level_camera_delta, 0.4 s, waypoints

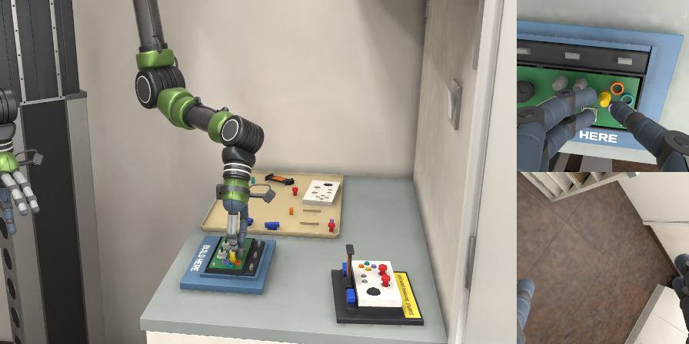R -492 531 1268, 37 82 -45, 52 -58 -63, 126, tips 0 -75 146, 12 74 147, -12 74 147. L -49 618 1346, -2 100 8, -15 7 -99, 13, tips 0 16 146, 12 -14 147, -12 -14 147. Base. Camera 1534, 0 32 95, 100 0 0

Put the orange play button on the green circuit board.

R500500500i500500500m500500500 L558469640499466499501t500500500i500499500m500500500
